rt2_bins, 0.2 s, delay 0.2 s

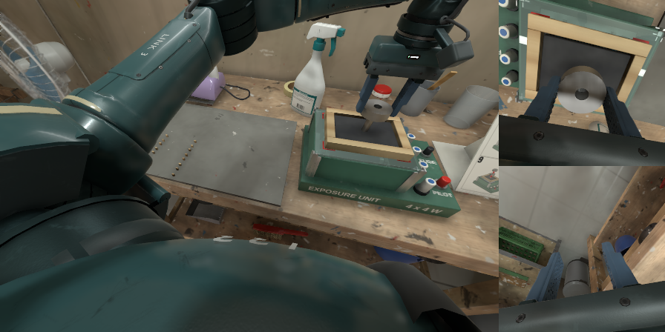R 289 -366 163, 1 -1 -100, 49 87 -1, 50. L 533 41 193, 0 0 -100, -39 92 0, 54. Base. Head 36 50. Camera 92 45 429, 52 38 -77, 59 -81 0

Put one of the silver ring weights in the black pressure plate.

0 128 128 128 128 128 128 139 128 128 115 127 128 128 153 128 128 128 128 128
